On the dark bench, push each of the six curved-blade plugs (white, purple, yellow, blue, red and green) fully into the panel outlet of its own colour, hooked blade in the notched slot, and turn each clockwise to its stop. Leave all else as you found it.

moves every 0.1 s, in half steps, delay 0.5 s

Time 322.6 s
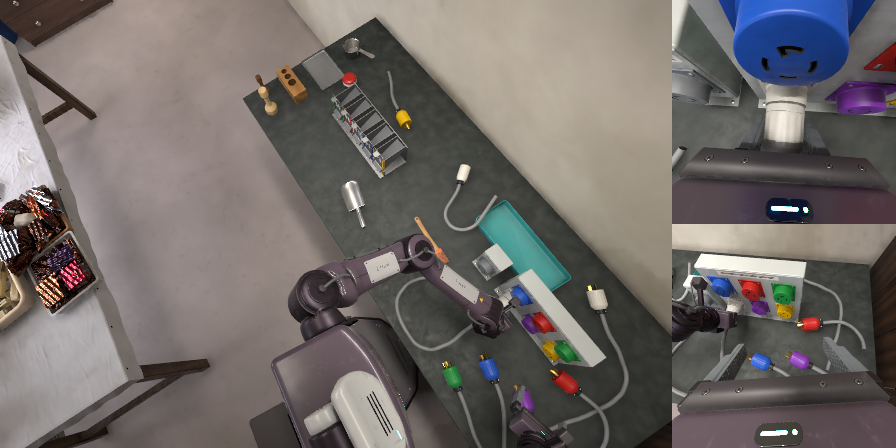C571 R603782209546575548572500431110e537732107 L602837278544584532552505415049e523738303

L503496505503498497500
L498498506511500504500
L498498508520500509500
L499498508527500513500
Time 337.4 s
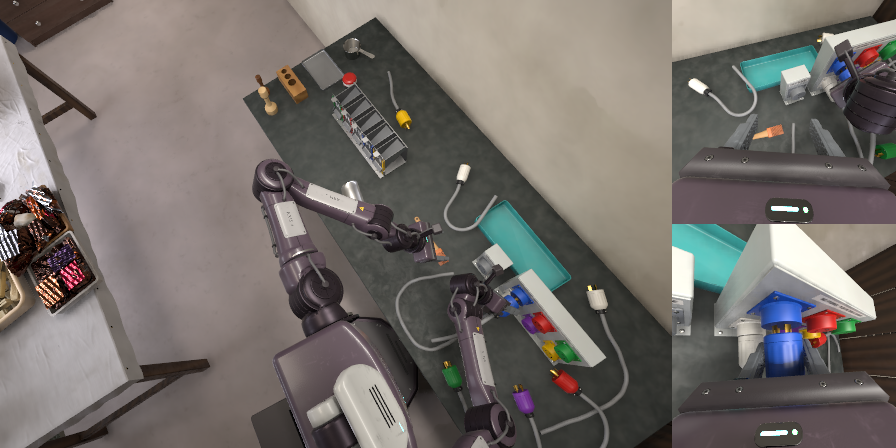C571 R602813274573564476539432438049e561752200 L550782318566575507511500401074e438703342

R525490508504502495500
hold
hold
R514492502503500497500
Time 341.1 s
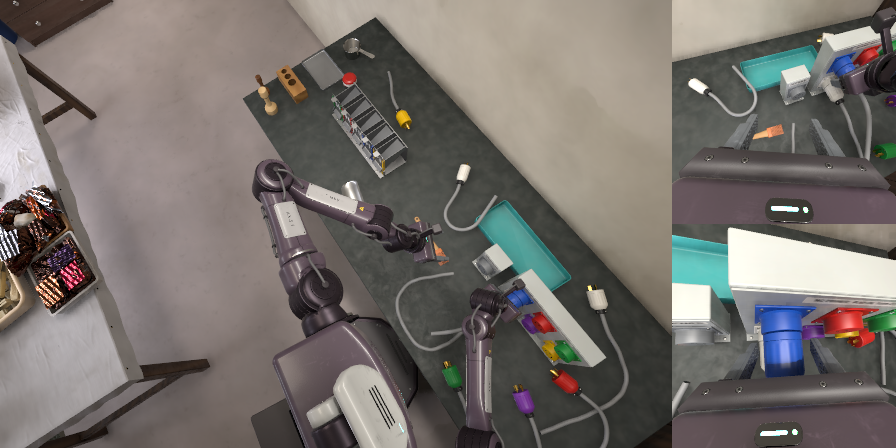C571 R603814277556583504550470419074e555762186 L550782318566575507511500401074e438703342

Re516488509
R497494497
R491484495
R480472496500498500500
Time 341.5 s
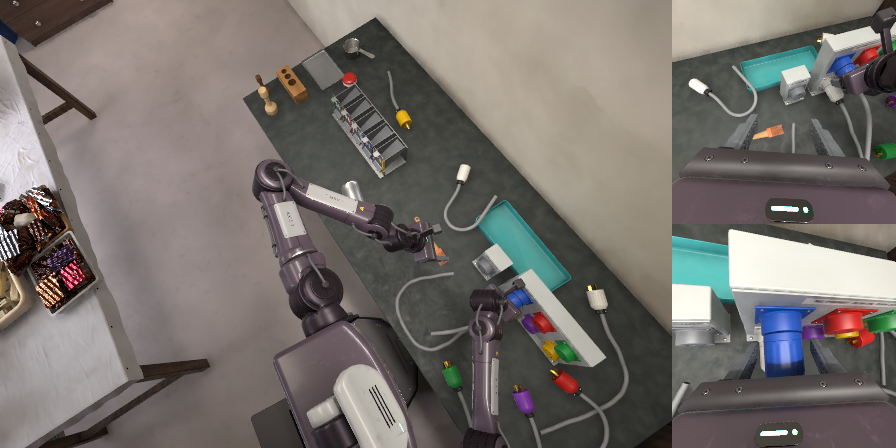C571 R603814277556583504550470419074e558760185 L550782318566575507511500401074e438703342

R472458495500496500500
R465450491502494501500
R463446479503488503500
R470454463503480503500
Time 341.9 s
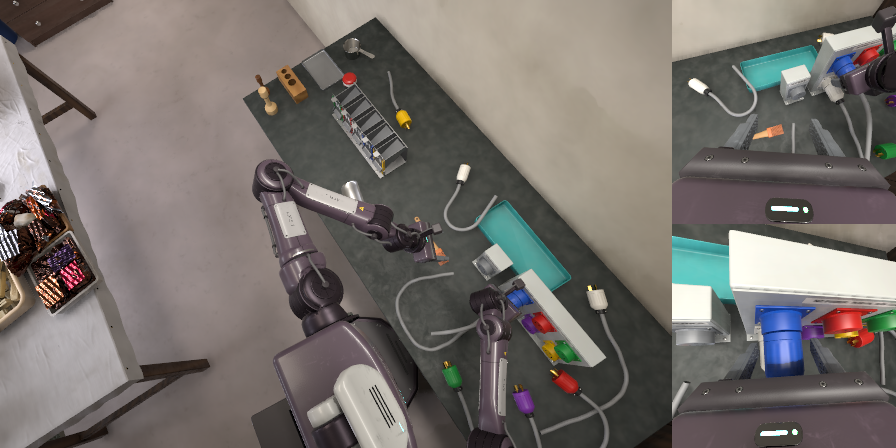C571 R603813277556583504550470419074e561758185 L550782318566575507511500401074e438703342

R490480446505472504500
R509506435504468506500e478514421
R517522428504466506500e477506417
R521528425506466506500e476500414
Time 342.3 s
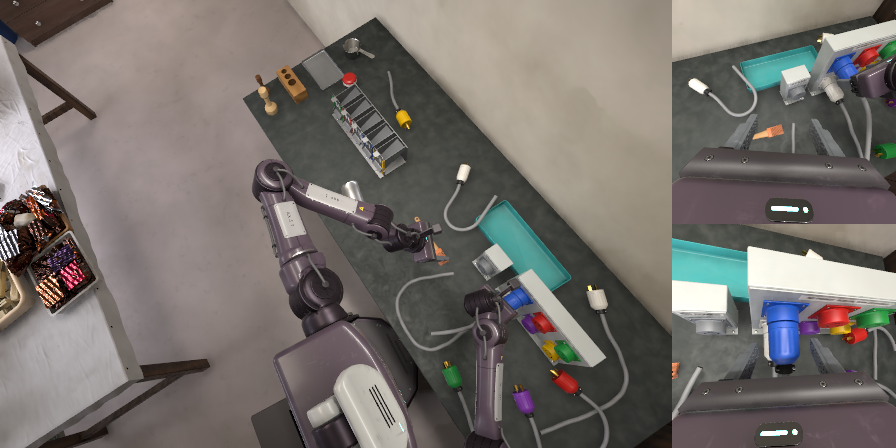C571 R596804276556583508554471421074e559760182 L550782318566575507511500401074e438703342

R524530421506464508500e479494417
R522530419504464508500e486484422
R522534415504466508500e495474420
R525534411504466508500
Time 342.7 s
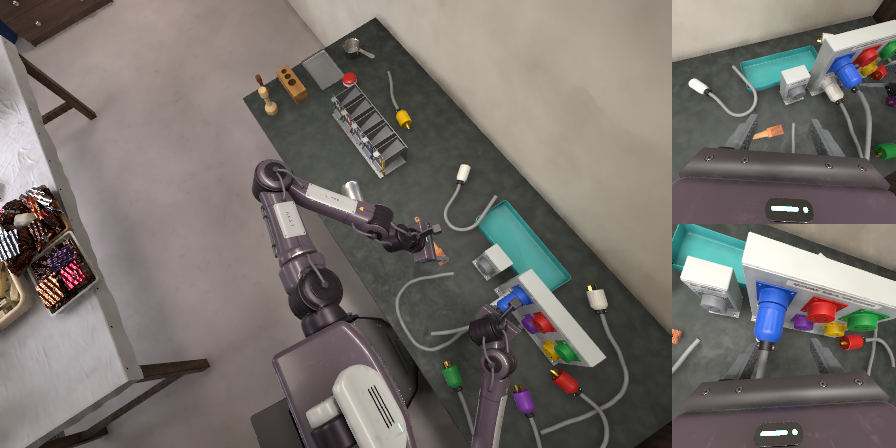C571 R595801264549584522571476434074e554765167 L550782318566575507511500401074e438703342

R526532409503466509500
R524532409503466509500
R522532413502464507500
R521530416502464507500
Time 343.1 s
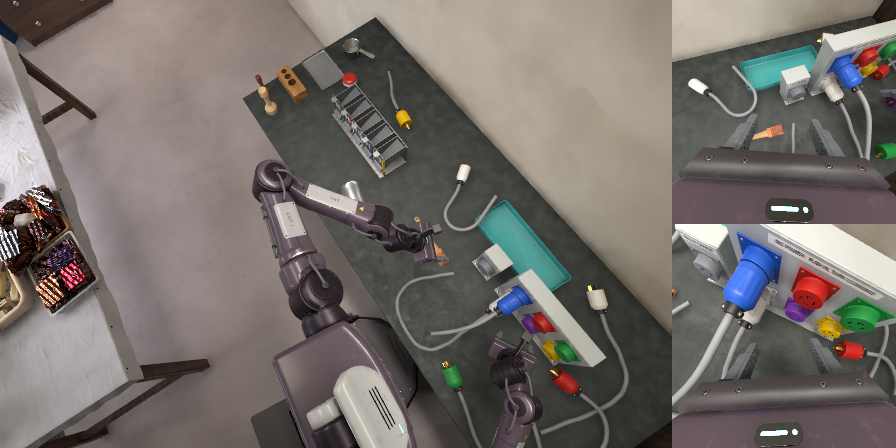C571 R600808246536585537588482455074e549763148 L550782318566575507511500401074e438703342

R520528420501466509500
R516526425501466509500
R514526433499466508500
R513528441499470508500
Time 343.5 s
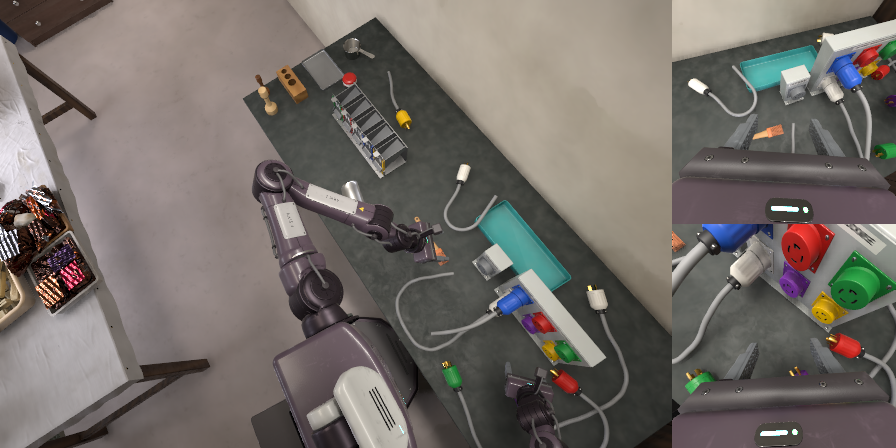C571 R605815227520586546597489479074e549754132 L550782318566575507511500401074e438703342

R509534454498476506500
R504538468499482504500
R501534485499488504500
R497526497499494502500
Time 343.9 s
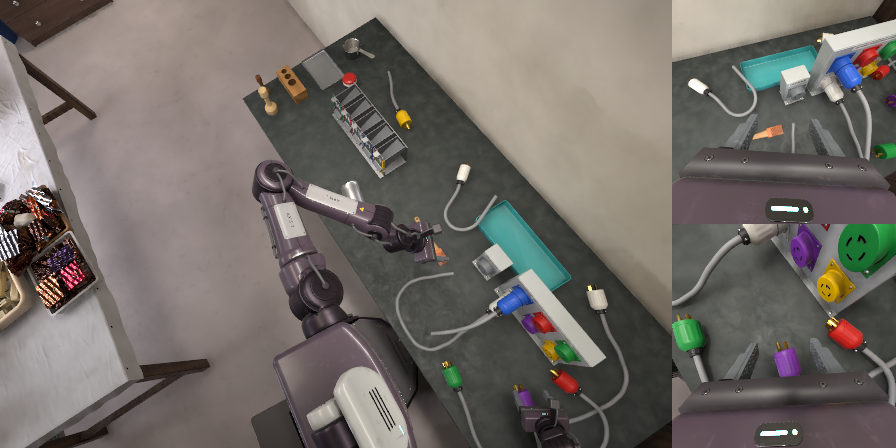C571 R609822209501586550600495506074e553747126 L550782318566575507511500401074e438703342

R498514499
hold
hold
hold
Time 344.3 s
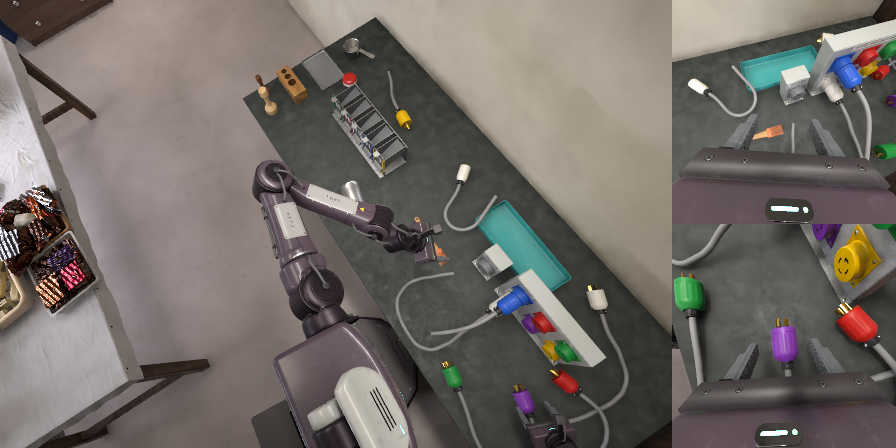C571 R611830200489586549597499523074e558746130 L550782318566575507511500401074e438703342

hold
hold
R497498501
hold
R496500501
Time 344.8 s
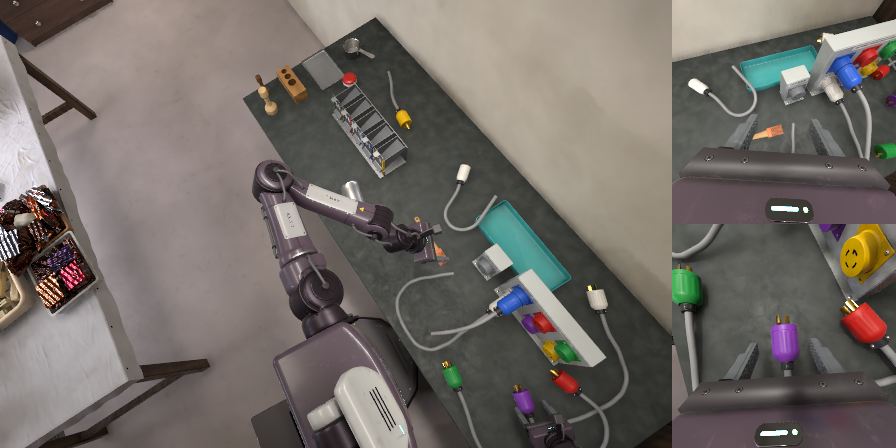C571 R611832200488586549597500525074e560747132 L550782318566575507511500401074e438703342

hold
R498498499
R497502503
R494514513500498500500
R493528521
R494540523
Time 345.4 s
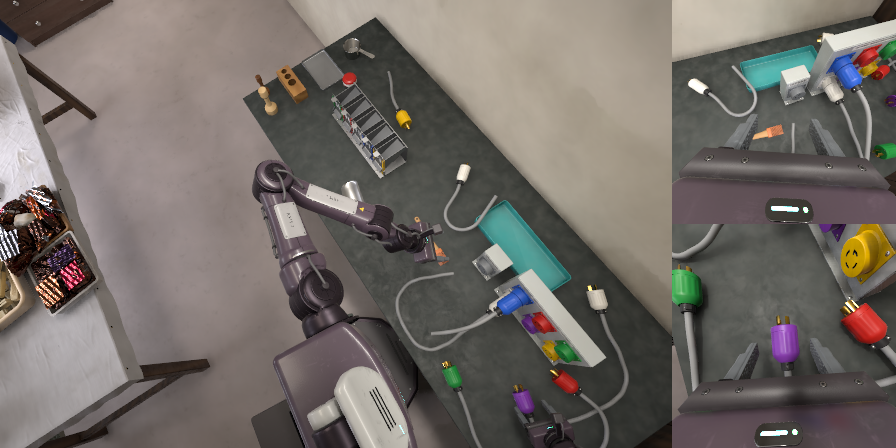C571 R611833201488586549597500525074e559747132 L550782318566575507511500401074e438703342

R493546521
R494542511
R497534501
R499526497
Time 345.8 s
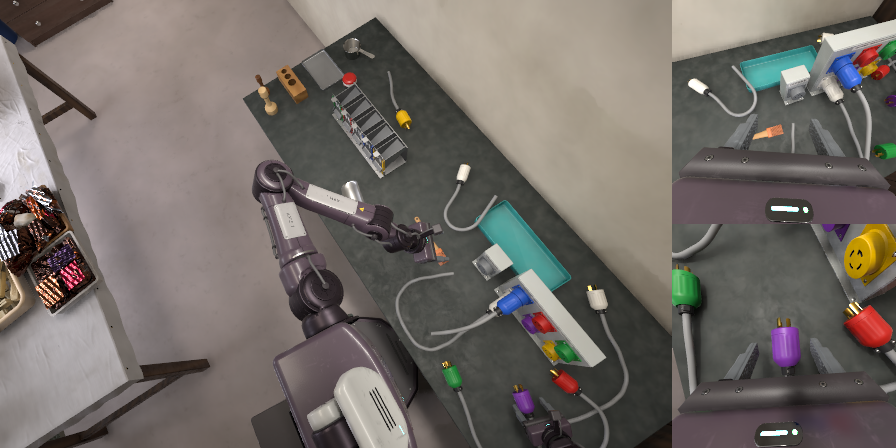C571 R610835203487586549597500526074e560748133 L550782318566575507511500401074e438703342

R498516499
R498508499
hold
hold
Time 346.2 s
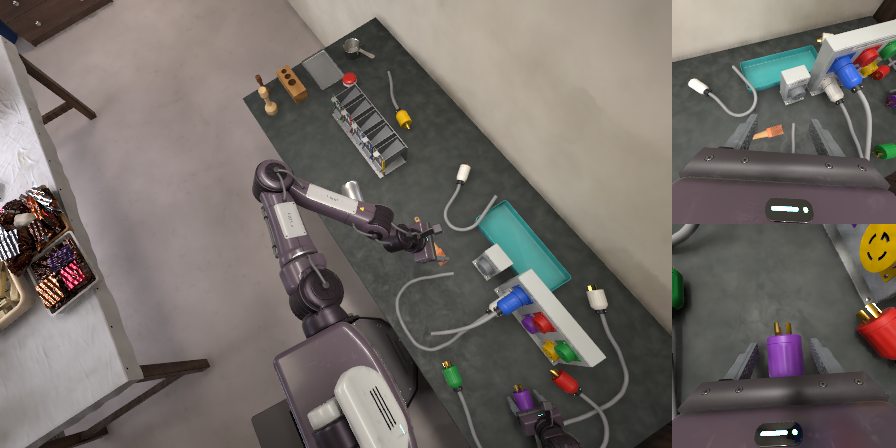C571 R610845207487586549597500526074e560751140 L550782318566575507511500401074e438703342

R499498497500498500460
R499498497500498500460
R498498499500500500460
hold
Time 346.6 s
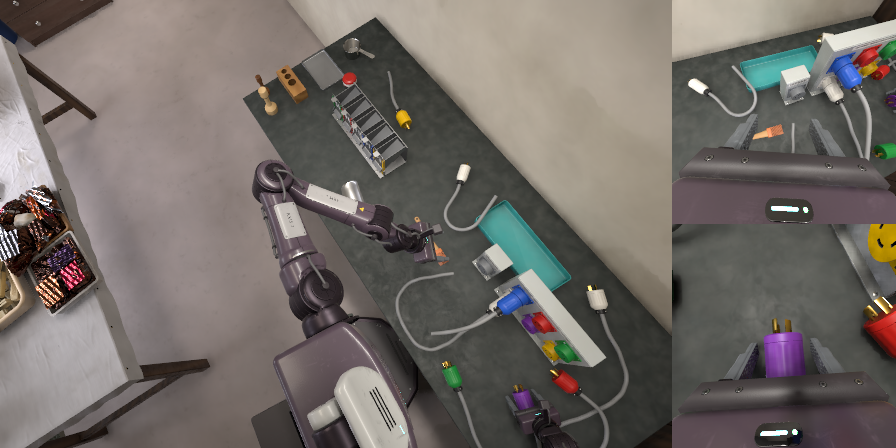C571 R610848207487586549597500526074e561753142 L550782318566575507511500401074e438703342

hold
hold
hold
hold
hold
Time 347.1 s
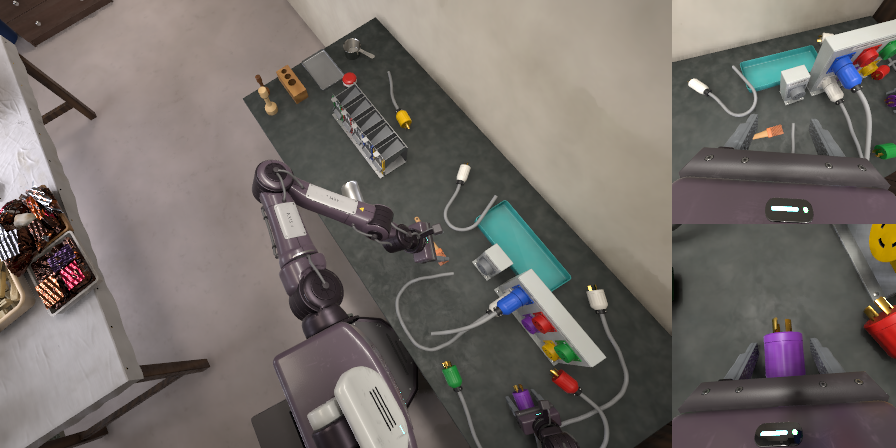C571 R610848206487586548596500526074e561752142 L550782318566575507511500401074e438703342

R498498499500500500460
R498498499500500500460
R496498499500500500490
R496498499500500500490
R498498499501500498490
hold
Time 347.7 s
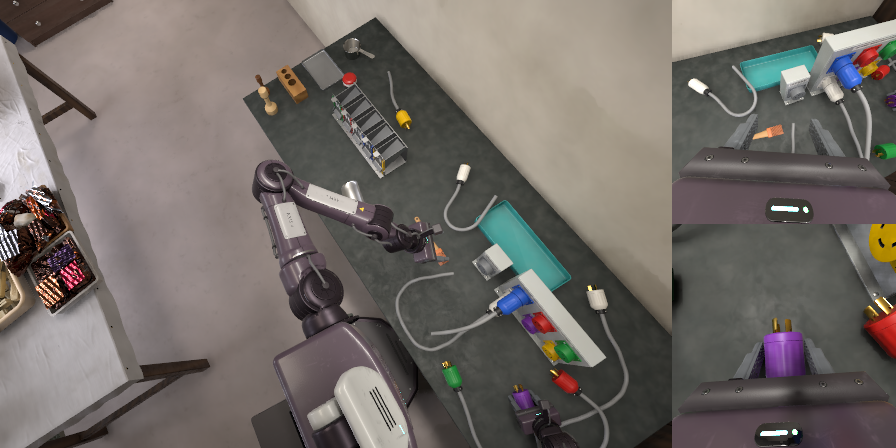C571 R610848206487586548597500526050e561752142 L550782318566575507511500401074e438703342

hold
hold
hold
R498482499
R498464499499502502500
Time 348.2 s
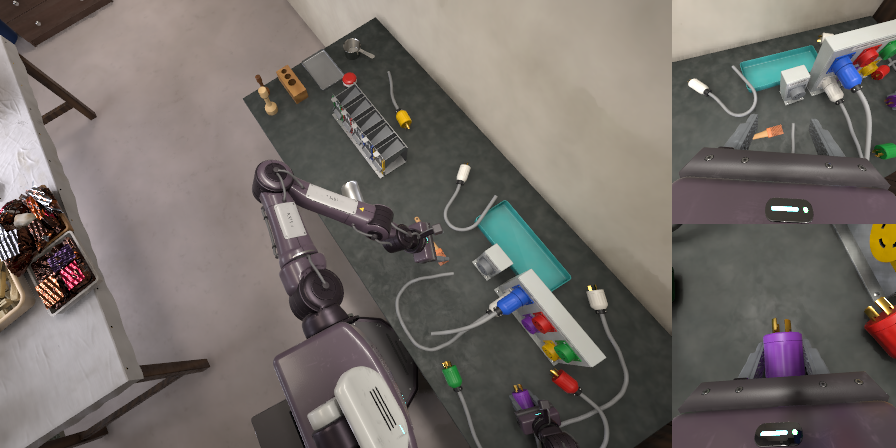C571 R609848206487586548597500526049e561753142 L550782318566575507511500401074e438703342

R499446497
R498428499499502502500
R497410501499506502500
R496404505500508506500
R494412513501516511500
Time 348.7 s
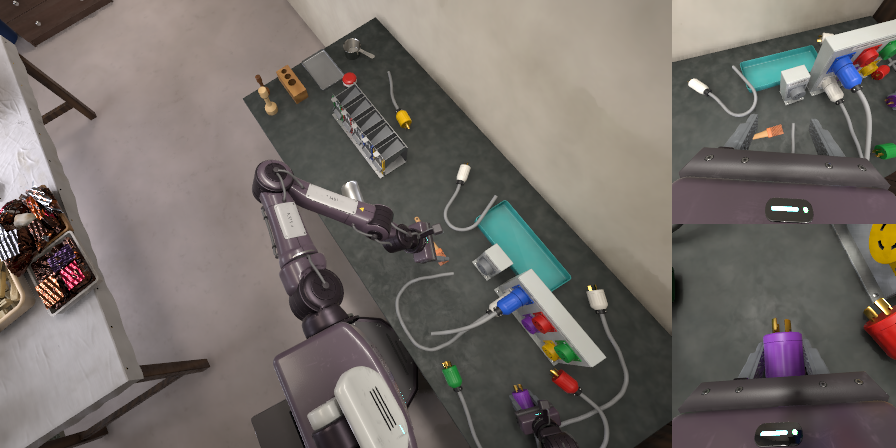C571 R609847207487586549597500526049e561752141 L550782318566575507511500401074e438703342

R491430522501524515500
R486458529500528519500e509492503
R487480532499528521500e510498509
R489492534502528520500
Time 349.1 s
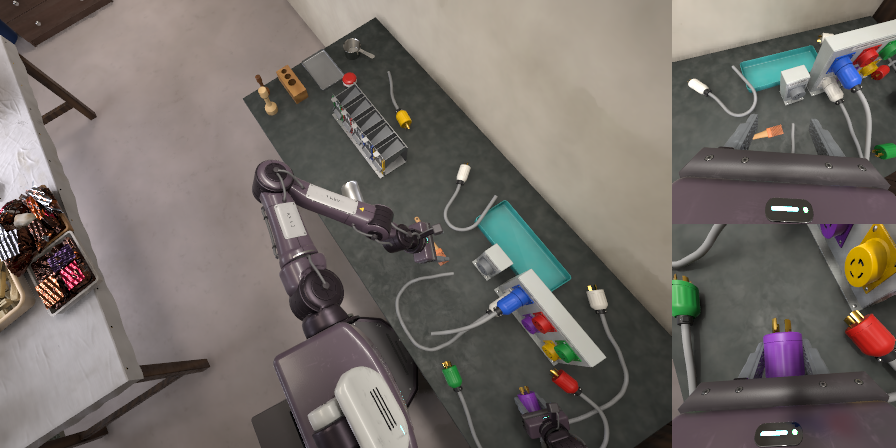C571 R610832207488587548597501523049e560748134 L550782318566575507511500401074e438703342

R486496537502528520500
R484496537505530518500
R486494537505530518500
R485494539505530518500
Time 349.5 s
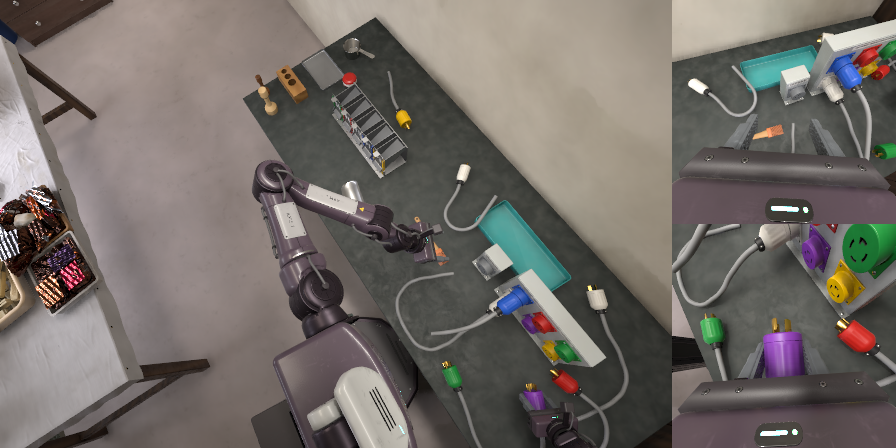C571 R608817211486585551599512507049e560745131 L550782318566575507511500401074e438703342

R486494542506530519500
R484496543506528519500
R486494542507528517500
R486494542507530517500
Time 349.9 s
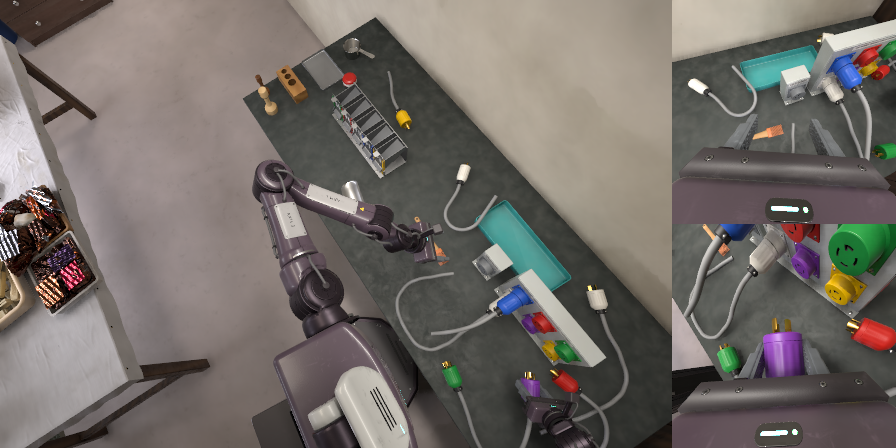C571 R606816219486582556595527485049e559748134 L550782318566575507511500401074e438703342

R484496541509530518500
R487494540510530516500
R488494536510528516500
R488494536511528516500
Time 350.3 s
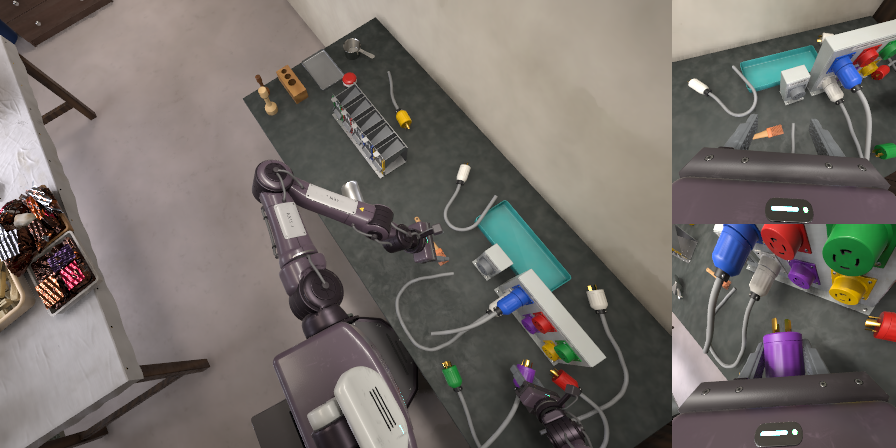C571 R603815229487577563585541466049e556753137 L550782318566575507511500401074e438703342

R489498534513530517500
R493504534514530515500
R494518532513528513500
R500544525511522512500
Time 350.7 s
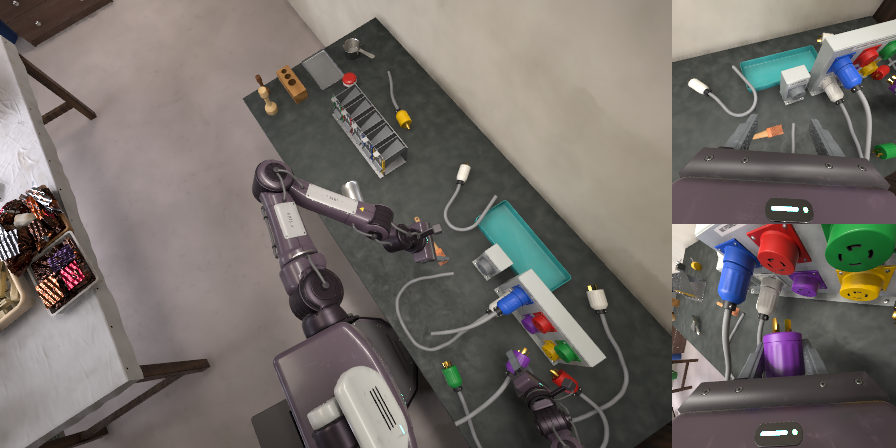C571 R600815238493571570569554451049e551758139 L550782318566575507511500401074e438703342

R508566520508518509500e478524541
R512572514505510504500e489520545
R513564511501506503500
R518548510
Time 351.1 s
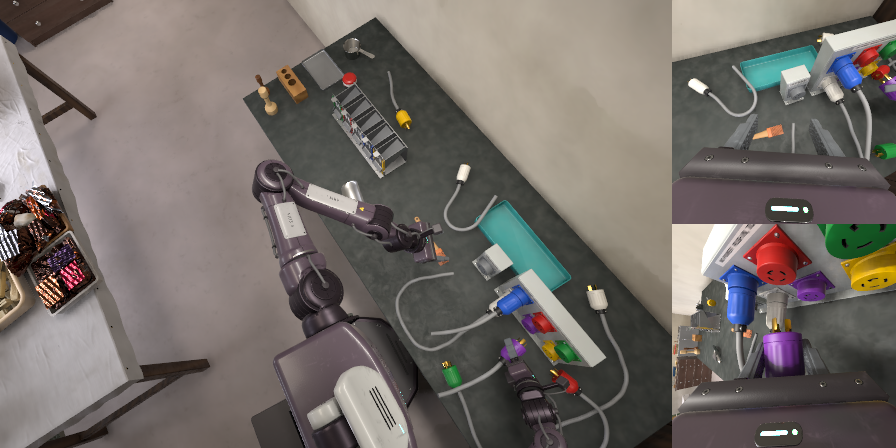C571 R599815247501564577549567444049e543763142 L550782318566575507511500401074e438703342

R522530511500502500500
R522514511
R516502509
R509498503
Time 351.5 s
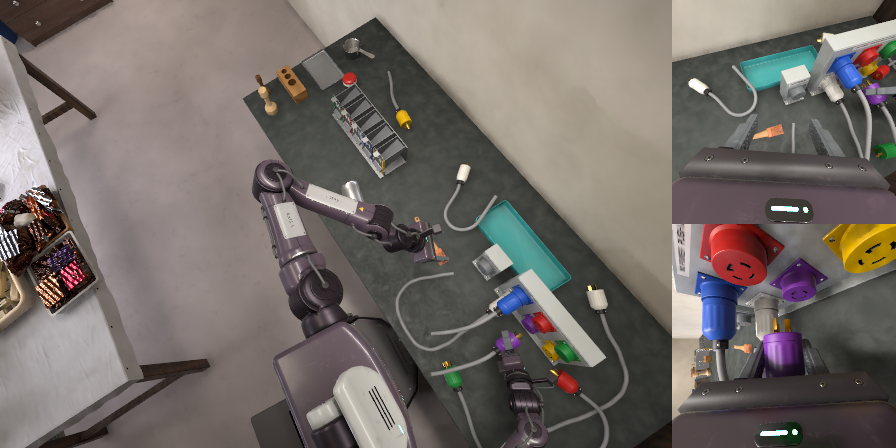C571 R600826252507559580537573443049e538768150 L550782318566575507511500401074e438703342

hold
hold
R497496497
hold
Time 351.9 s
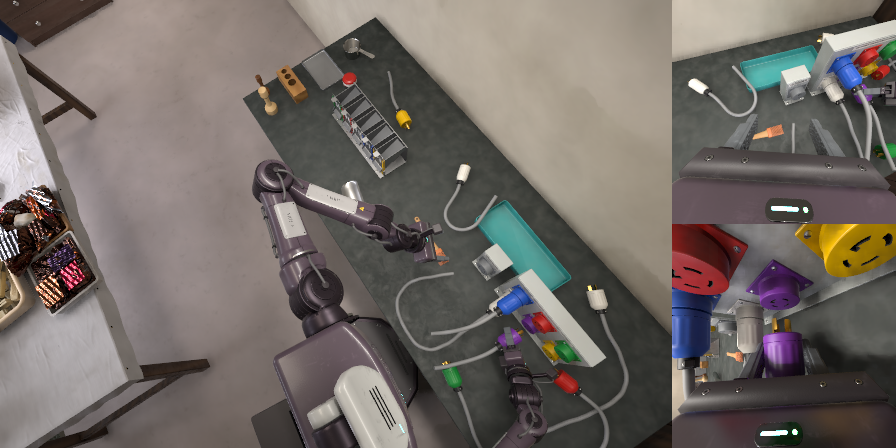C571 R605836255509559580536573442049e542769156 L550782318566575507511500401074e438703342

hold
R507498504
R514496509
R512496508
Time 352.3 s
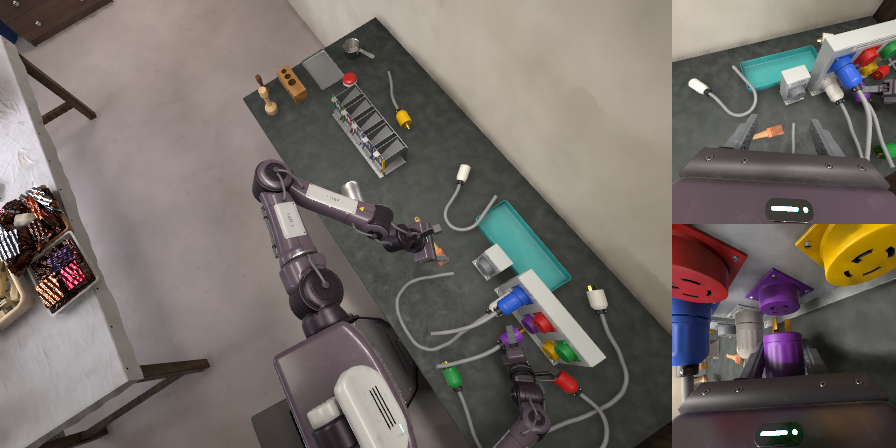C571 R606836256509559580536573442049e543768158 L550782318566575507511500401074e438703342

R506498502
R504498501
R504496501
R504496501
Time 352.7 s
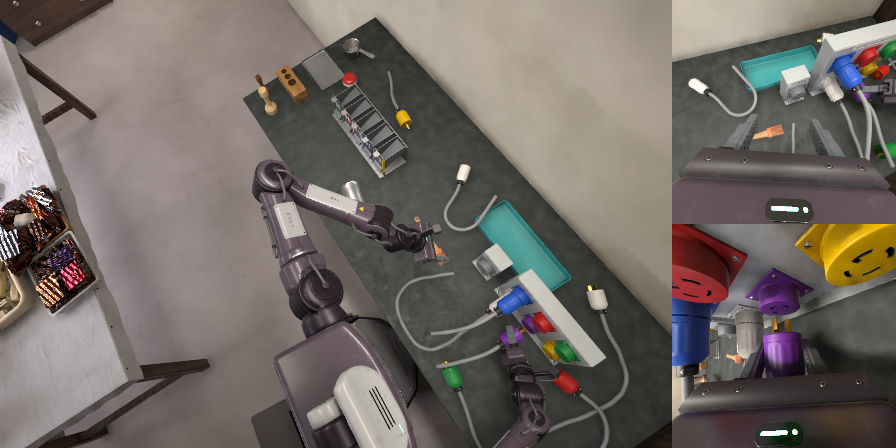C571 R606836256509559580536573442049e544768158 L550782318566575507511500401074e438703342

R504498501
hold
R500498500
hold
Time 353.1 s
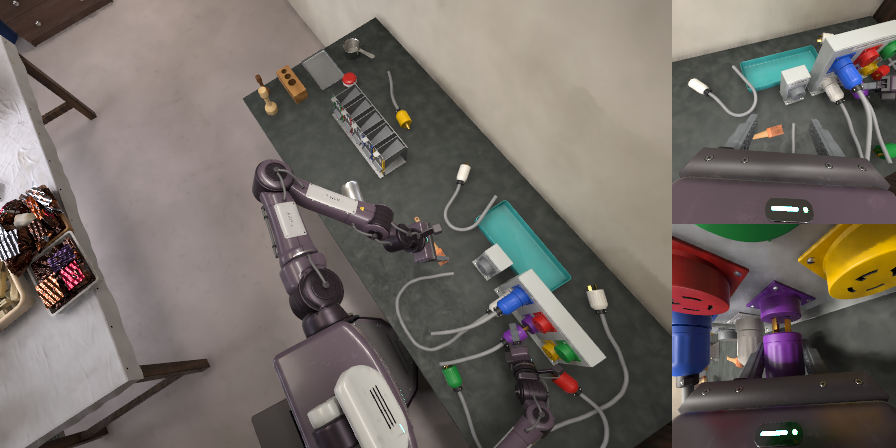C571 R609836258509559580536573442049e546768160 L550782318566575507511500401074e438703342

hold
R505496504
R512496508
R516494509502500501500
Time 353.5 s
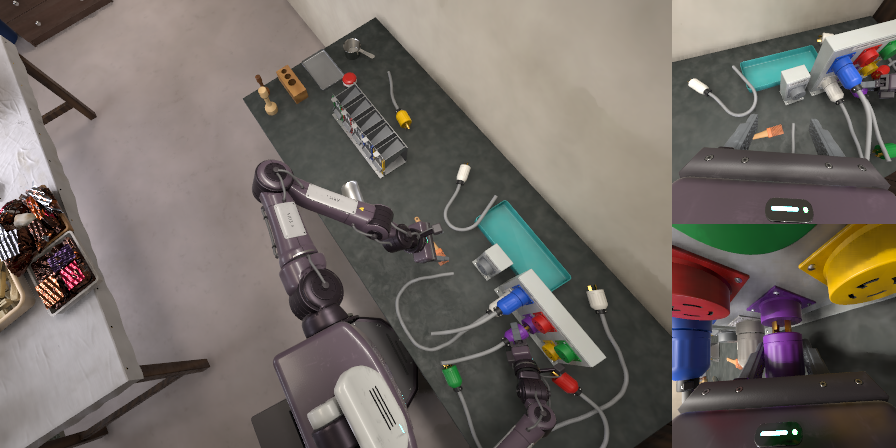C571 R610836258509559580536573442049e547768161 L550782318566575507511500401074e438703342

R516492509503500499500
R520490511
R527488515503502497500
R532486517
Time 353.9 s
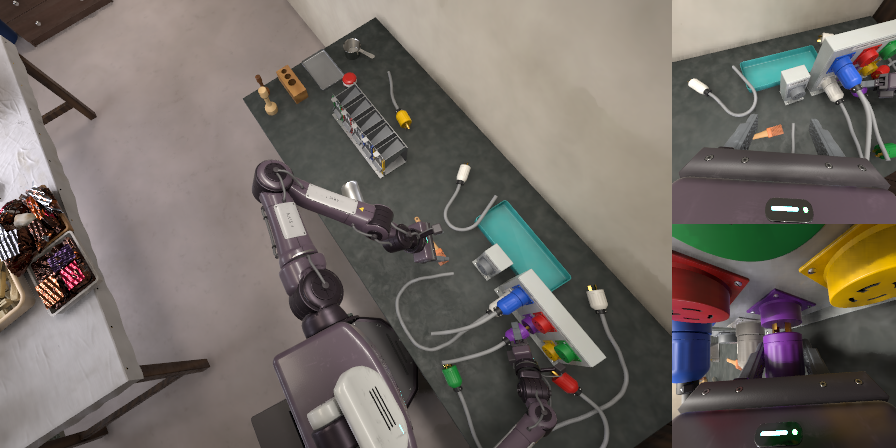C571 R611836259509559580536573442049e547767162 L550782318566575507511500401074e438703342

R534486518
hold
R523486512
R513490506503502497500
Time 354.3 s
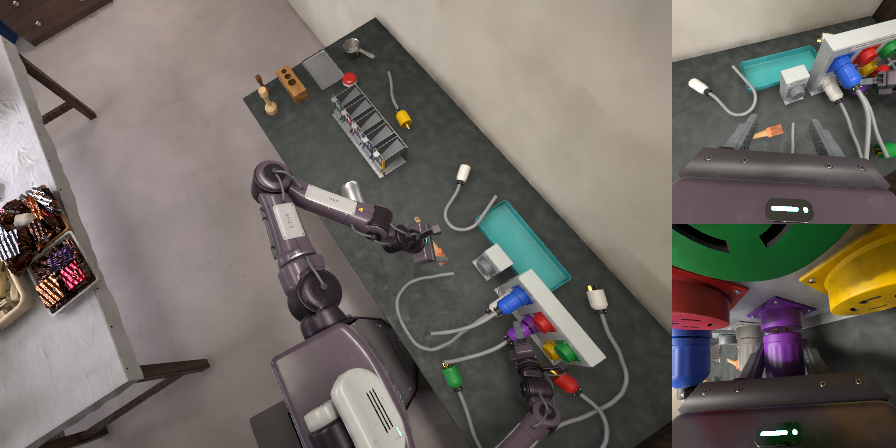C571 R612836259508559580536573442049e550766164 L549782317566574507511500401074e438703342

R504496501503502499500
R499494502511502506500
R499494504522502511500
R501494504527502515500
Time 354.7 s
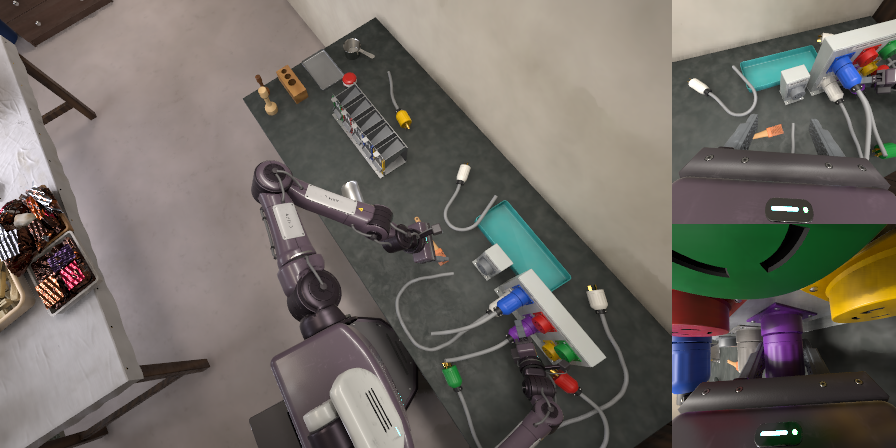C571 R614836260508559580536574442049e552766166 L550782318566574507511500401074e438703342

R501494504528502518500
R501494504528502518500
R498494506526502517500
R496494505524500516500
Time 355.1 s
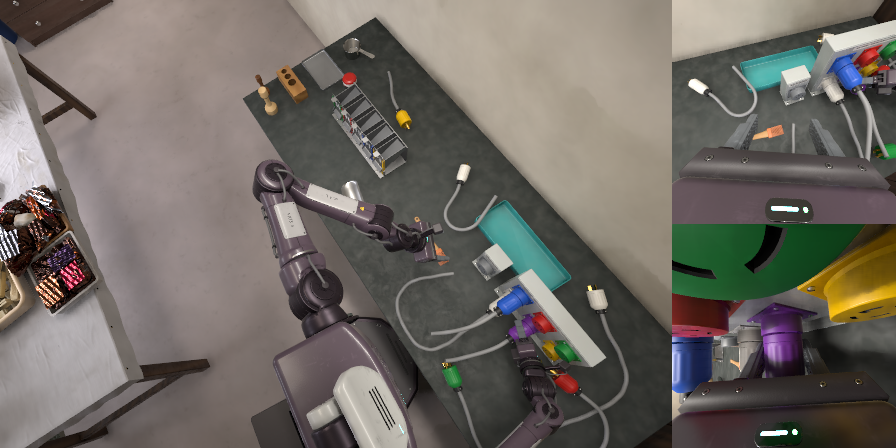C571 R613835260506556583534577446049e552766165 L550782318566575507511500401074e438703342

R496496505524502516500e557446571
R497494501517502512500e532462555
R497496497
R495496496
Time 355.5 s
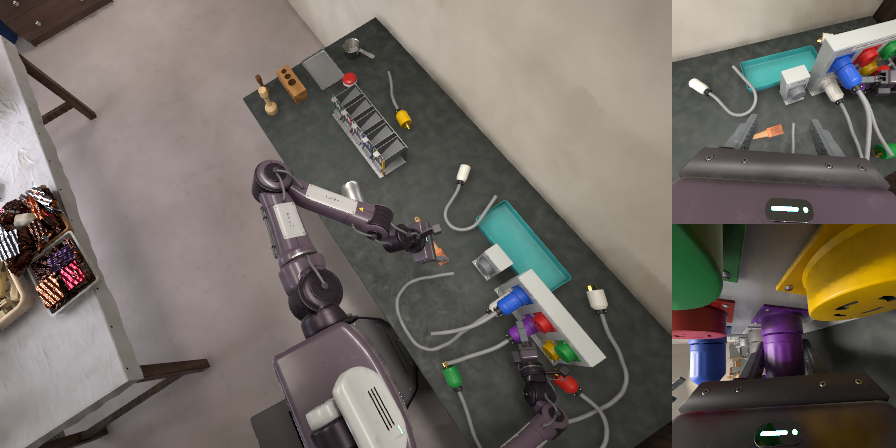C571 R613835261502542591526588459049e557763171 L550782318566575507511500401074e438703342

R493496496
hold
hold
hold
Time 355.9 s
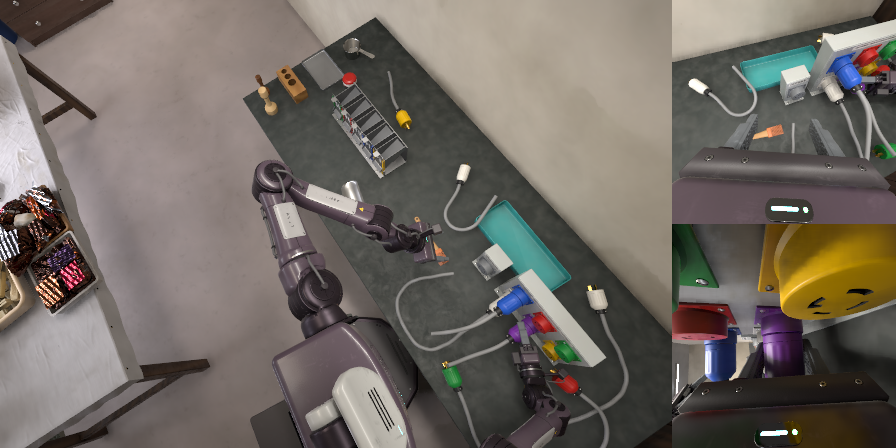C571 R613834261499528596517595473049e566754182 L550782318566575507511500401074e438703342

R495496496505500504525
hold
hold
hold
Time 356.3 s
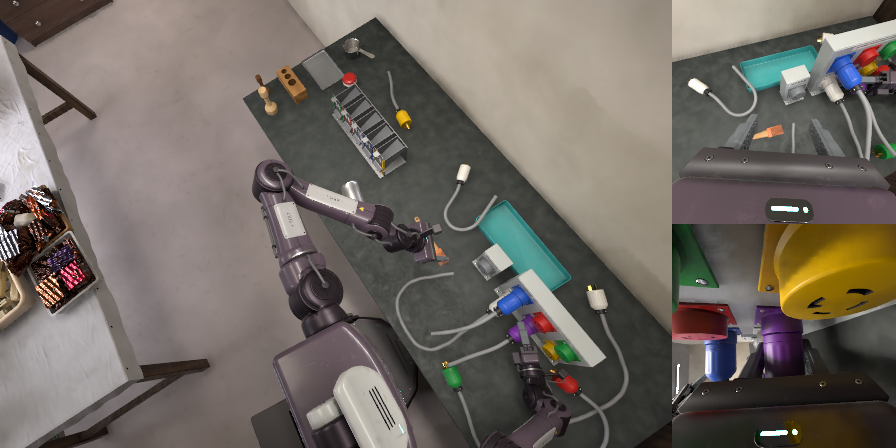C571 R613834261499528596517595473049e567754183 L550782318566575507511500401074e438703342

hold
R494494494502500501500
R492492491e495508484
R494486481e488518460
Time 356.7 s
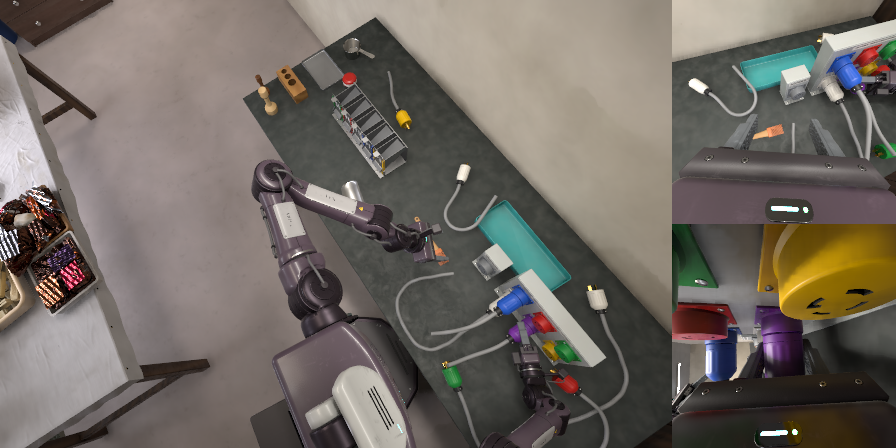C571 R613834261499527596517595473049e567754183 L550782318566574507511500401074e438703342

R495478469500500500500e476528439
R499468453498500499500e461532426
R498458441497500497500
R498446428496500492500
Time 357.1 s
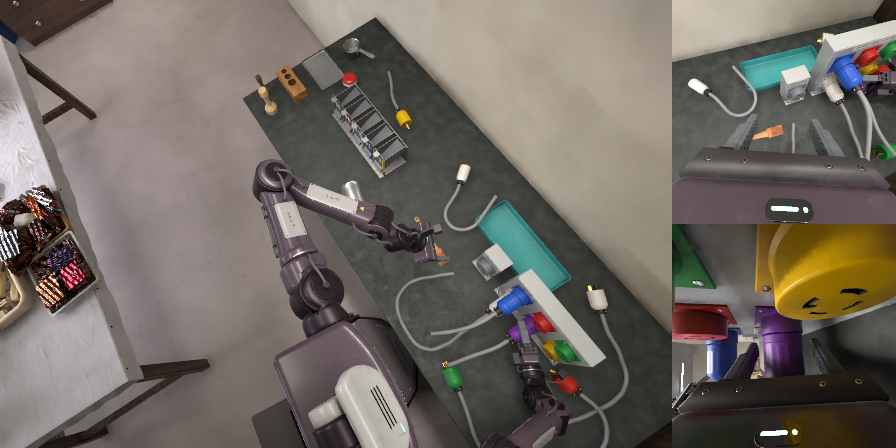C571 R613834261499526596516595474074e567754182 L550782318566575507511500401074e438703342

R497440425491498489500
R494444435485496482500
R492450449482496477500
R489456463481498475500
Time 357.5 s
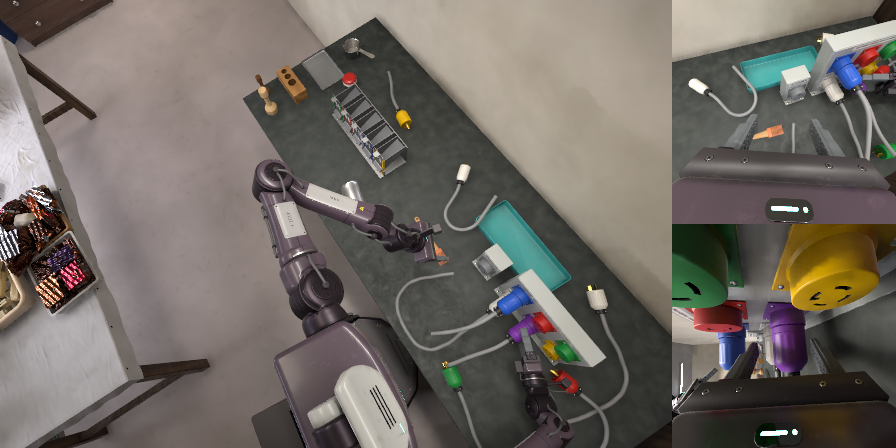C571 R613829253499528596516595473074e560760169 L550782318566575507511500401074e437703342

R488462471479498474500
R488462471479496474500
R489460469479496474500
R487458468476498475500
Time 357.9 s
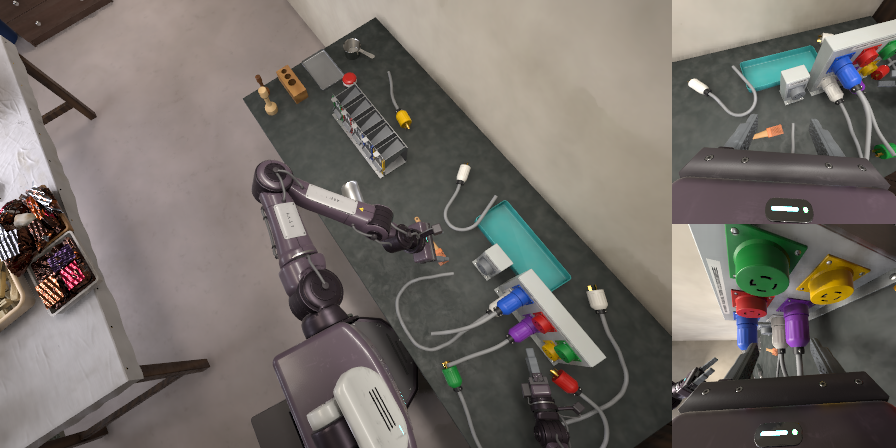C571 R612818238501537593527589464074e548765150 L550782318566575507511500401074e438703342

R488456467476498475500
R487456464479498474500
R487458464479496474500
R488458465476496475500
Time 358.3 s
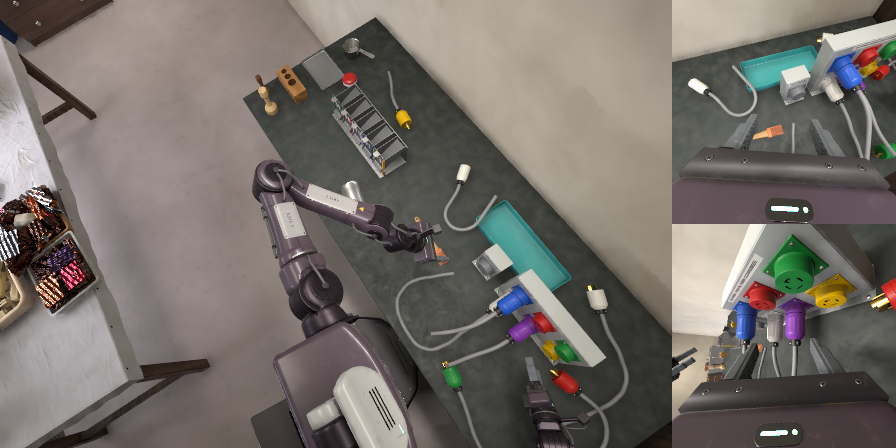C571 R610809231508551585544575451074e540763139 L550782318566575507511500401074e438703342

R490458467476498475500
R490458467479498474500
R489460469479498474500
R491462470476498475500
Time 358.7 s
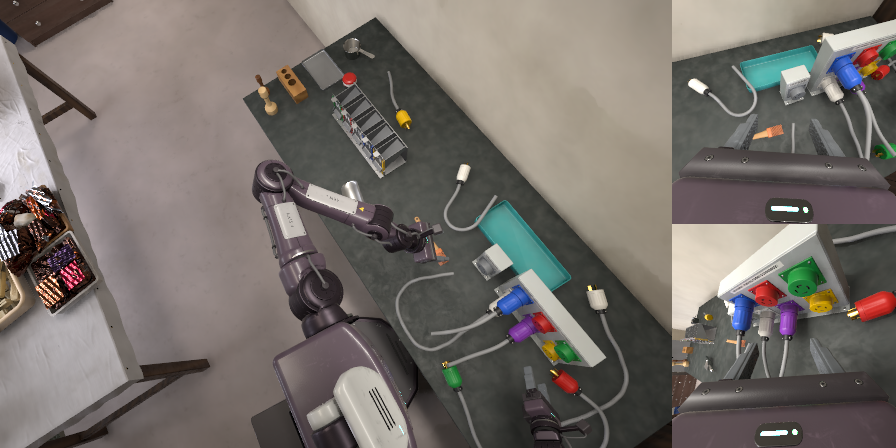C571 R607800224518563575557555440074e535759129 L550782318566575507511500401074e438703342

R492464472478498476500
R494470475480498477500
R494476479483498482500
R496484488488498486500
